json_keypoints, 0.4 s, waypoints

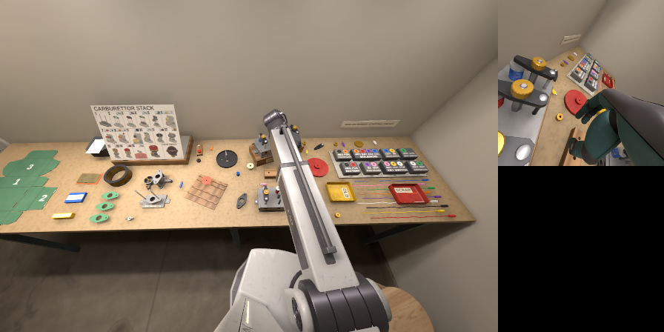R 657 193 1004, 0 -1 -100, 30 -95 1, 34, tips 14 23 122, 23 72 123, 6 72 123, -9 31 78, -18 32 70. Base. Camera 26 198 1678, 54 19 -82, 34 -94 0
{"arm": {"points": [657.5, 193.5, 1123.8, 649.2, 218.5, 1003.6, 665.6, 166.7, 1004.0], "thumb": [14.4, 22.7, 121.9], "index": [23.4, 72.3, 123.1], "middle": [6.4, 71.7, 122.9], "ring": [-8.6, 31.4, 78.2], "little": [-18.2, 32.1, 70.4]}, "base": [0.0, 0.0, 0.000]}

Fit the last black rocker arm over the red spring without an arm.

{"arm": {"points": [655.1, 192.5, 1125.2, 647.2, 217.5, 1005.1, 663.6, 166.0, 1005.4], "thumb": [13.7, 22.5, 121.7], "index": [23.4, 72.8, 123.0], "middle": [6.2, 71.5, 122.8], "ring": [-8.5, 31.3, 77.7], "little": [-17.6, 32.8, 70.8]}, "base": [14.2, 4.0, 0.000]}
